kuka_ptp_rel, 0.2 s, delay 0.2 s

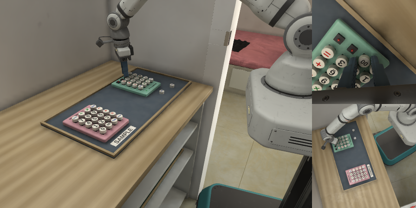R joints 13 58 78 -5 48 135, 668 -147 53, -9 -5 -99, 57 -82 -1, 24. Torso joints 540. Base. Camera 278 765 482, 22 -83 -51, -96 -28 4

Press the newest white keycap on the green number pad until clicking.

PTP_REL {A1 0.19, A2 -0.32, A3 0.50, A4 0.35, A5 -0.31, A6 -0.40}
GRIP(6.1)
